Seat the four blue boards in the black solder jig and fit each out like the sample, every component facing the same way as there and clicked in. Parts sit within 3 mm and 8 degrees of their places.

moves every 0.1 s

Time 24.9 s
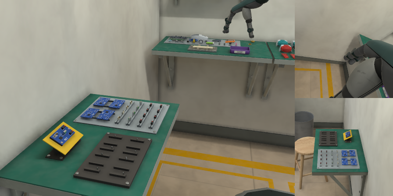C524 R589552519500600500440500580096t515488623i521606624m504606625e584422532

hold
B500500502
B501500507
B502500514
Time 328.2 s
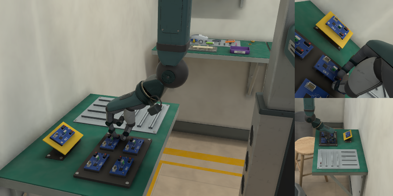C524 R482601413487599505406486532005t515532625i516558625m507544572e525465402

hold
Ri500502500
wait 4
R501499500
R502497500
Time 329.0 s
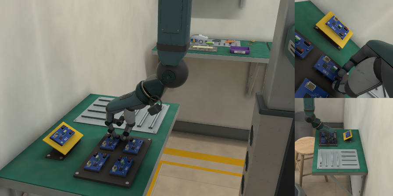C524 R482600413487599505406486532005t515532625i516560625m507544572e525465402

R502495500i499501500m500500501
R500494500499500499500m500500502
R499495500497500493500i500501500
R499495500496500487500
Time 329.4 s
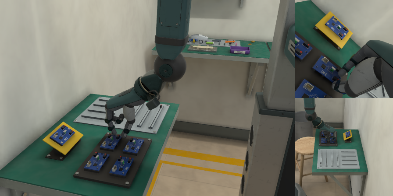C524 R482598413494600503406493532005t515532625i516561625m507544573e527462401

R503496498497500490500
R507498496
R506500496500500499500m499500501
hold
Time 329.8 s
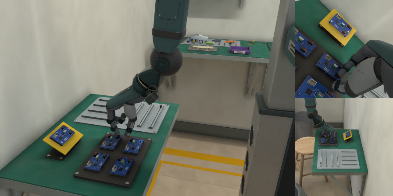C524 R484598412500600501405500532005t515532625i516561625m506544574e528458400

hold
R500500500500500500500
hold
R501503500
R502506500
R502507500
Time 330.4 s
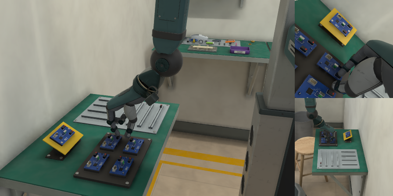C524 R484598412500600501405500532005t515532625i516560625m506544574e528459401

R502508500
R502511500
R503512500
R504512499
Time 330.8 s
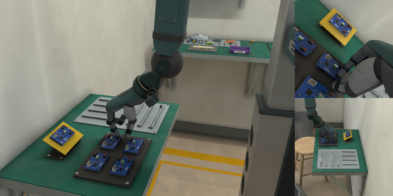C524 R484599412498600501405498532004t515532625i516558624m506544574e527460401

R504512498i499503502
Ri499504502
Ri499505502
hold
Ri499506502
R504511498
R504506499i498507503
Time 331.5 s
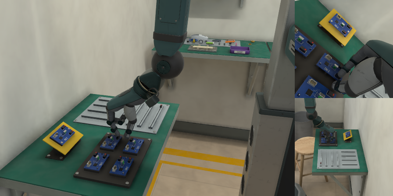C524 R484599412498600501405497532004t515532625i516559625m506544574e527460401

R503500499
R502495500i499506502
R500490501i499505500
R500485501i500498499
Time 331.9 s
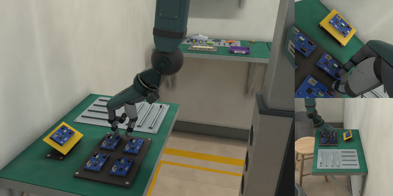C524 R485596412500600501405500532007t515532625i515565627m506544575e529457400

R503485499i501497499
R515493498i501497499
R528501497501500500500
R536505497
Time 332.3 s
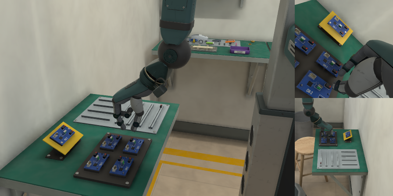C524 R491593411500600501405500532005t515532625i516561626m506544575e531453400

R535506497501500500500
R522504498501500500500
R508502499
hold
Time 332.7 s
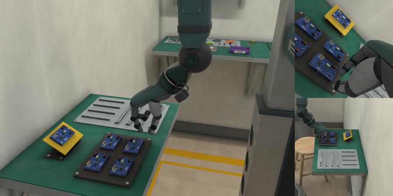C524 R500595410500600503405499532005t515532625i516561626m506544575e531454402

hold
B499500500
B493500500
B481500500
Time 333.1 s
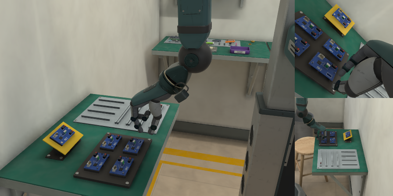C524 R500595411500600503405499532005t515532625i516561626m506544575e531454403

B467500500
B454500500
B445500500
B438500500
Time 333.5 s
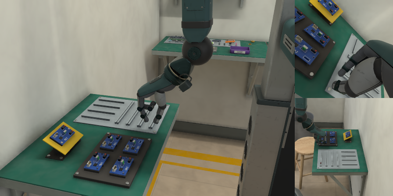C524 R505595428500600503405499533005t515532625i516561626m506544575e536454420

B436500499
B436500499
B440500500
B448500500
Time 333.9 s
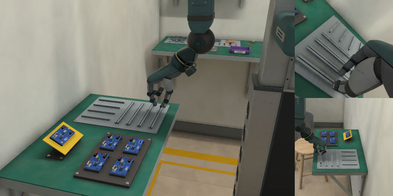C524 R512595454500600503405499533005t515532625i516561626m506544575e543454445

B458500500
B471500500
B484500500
hold
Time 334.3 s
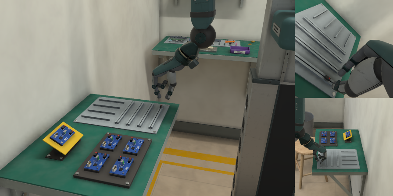C524 R515595467500600503405499533005t515532625i516561626m506544575e546454458

hold
hold
hold
hold
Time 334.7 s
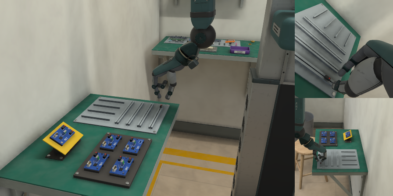C524 R515595466500600503405499533005t515532625i516561626m506544575e546454458

hold
R499501499
R496507496499500500500
R494514492498500501500
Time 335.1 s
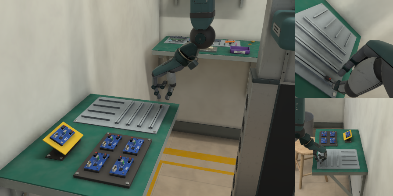C524 R515596466500600502405499533005t515532625i516561626m506544575e545455458

R495515493
R498512497
R499508500
R500506500
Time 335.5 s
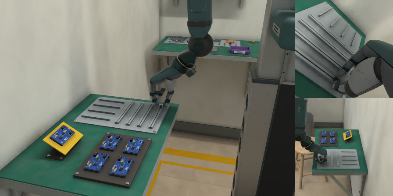C524 R513601464499600501405499533005t515532625i516561626m506544575e542461458

hold
hold
hold
R500500500t500505500i500494500
hold
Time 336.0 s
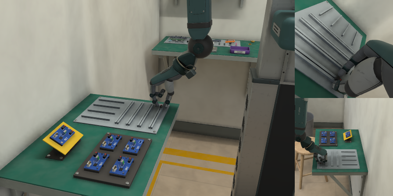C524 R513602464499600501405499533004t515533625i516560626m506544575e542461458

Rt500505500i501494500
Rt500505500i501494500
Rt500502499i500497499m500500499
Rm500499498
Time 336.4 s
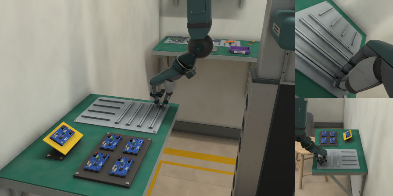C524 R513602464499600501405499533000t515537625i516555626m506544574e542461458

hold
Rm500500498
hold
hold
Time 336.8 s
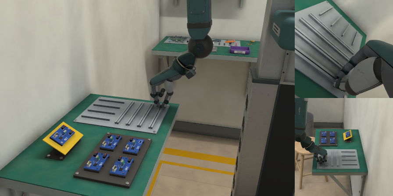C524 R513602464499600501405499533000t515536624i516555626m506544572e542461458

R500498500
R500497500
R500497500
R500495500
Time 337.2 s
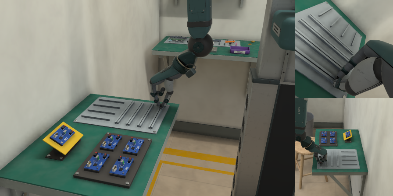C524 R513601464499600501405499533000t515536624i516555626m506544572e542460457

R500492500
R500489500
R500486500
R501487502502500503500
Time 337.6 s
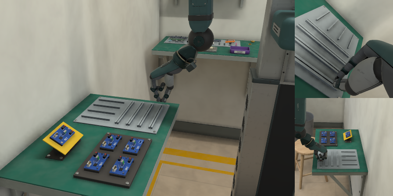C524 R513597464499600501405499533000t515536624i516555626m506544572e544456457

R503493505505500509500
R502498506506500511500
hold
R500500501501500502500
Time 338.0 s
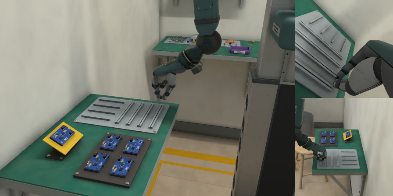C524 R513595466488599507406486532000t515536624i516555626m506544572e544458458

hold
R501500500
hold
B503500500
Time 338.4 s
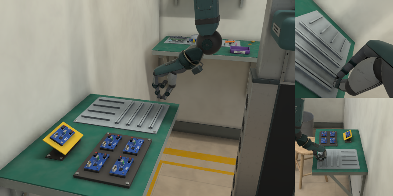C524 R514595466488599507406486532000t515536624i516555626m506544572e544458458

B512500500
B526500500
B539500500
B550500500
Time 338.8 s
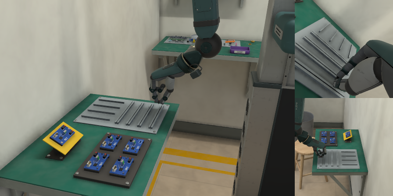C524 R510595454488599507406486532000t515536624i516555626m506544572e541458449

B558500500
B563500500
B564500500
B563500500
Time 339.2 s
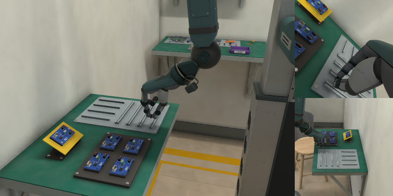C524 R504595429488599507406486532000t515536624i516555626m506544572e535458425

B558500500
B550500500
B540500500
B528500500
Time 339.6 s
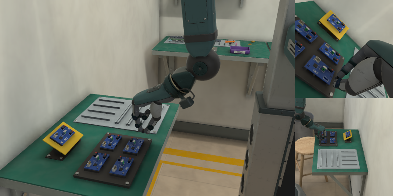C524 R499595410488599507406486532000t515536624i516555626m506544572e529458404

B514500499
hold
hold
hold
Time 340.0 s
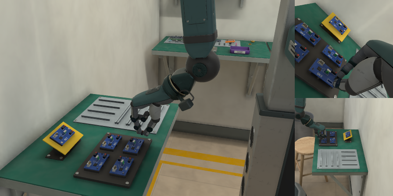C524 R498595409488599507406486532000t515536624i516555626m506544572e528458401

hold
hold
hold
hold
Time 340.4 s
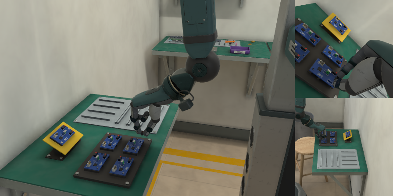C524 R498595408488599507406486532000t515536624i516555626m506544572e528458401

hold
R497506500499501500500
R495511501
R496511500499501501500
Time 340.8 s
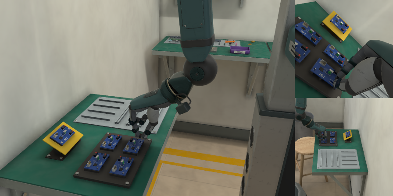C524 R497597408488599506407486533000t515536624i516555626m506544572e527461401

R499507500
R500504500
R500503500
hold
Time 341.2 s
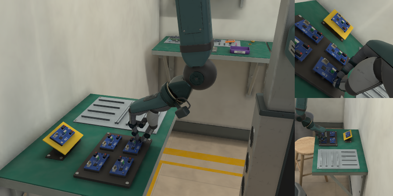C524 R497599408487599506407486534000t515536624i516555626m506544572e526463401

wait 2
R501500500
R501501500
R500502501
R500502501
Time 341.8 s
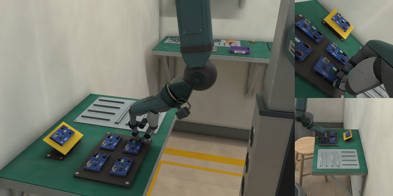C524 R497600408487599506407486534000t515536624i516555626m506544572e526464401

R500502500
hold
R500501500
hold
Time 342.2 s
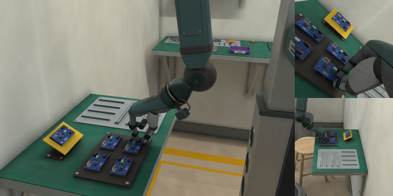C524 R497600408487599506407486534000t515536624i516555626m506544572e525464402

hold
hold
Rt500501500i500499500
Rt500499500i500501500
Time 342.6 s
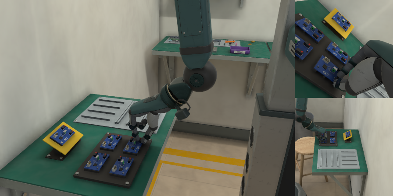C524 R497600409487599506407486534000t515536624i516555626m506544572e525464402

Rt500497500i500503500
Rt500495500i499505500
hold
Rt500499500
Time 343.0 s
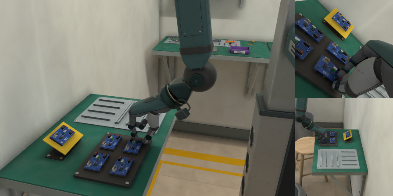C524 R497600409487599506407486534004t515532624i516558626m506544572e525464402

hold
Ri500501500
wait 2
Ri500502500m500500501
R501500500m500500502
R502499499
R502498499
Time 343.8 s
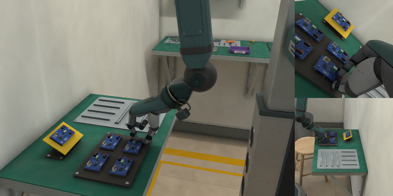C524 R497600408487599506407486534005t515533624i516560626m506544574e525464402

R501496499
R500494500500500498500
R500493500498499492500
R500494500497498487500
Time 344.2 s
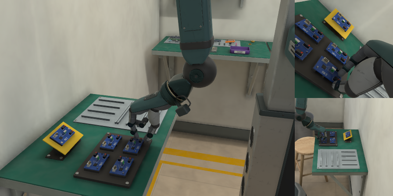C524 R498598408492600505406490533005t515533624i516560626m506544574e527460401

R503496498497499490500
R507499497
R506500498500500499500
hold
